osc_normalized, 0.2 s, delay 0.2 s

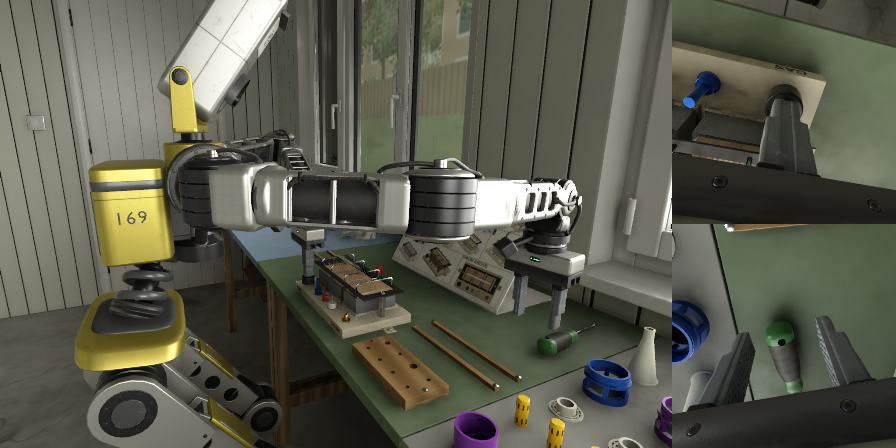R 562 -340 82, 0 0 -100, -17 98 0, 53. L 291 99 55, 0 0 -100, -3 100 0, 0. Base. Camera -6 -779 398, 38 89 -23, 92 -39 -1

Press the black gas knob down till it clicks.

[0.000, 0.000, 0.000, 0.000, 0.000, 0.000, 0.05, 0.000, -0.001, -0.032, 0.000, 0.000, 0.000, 1.00, 0.000, 0.000, 0.000]
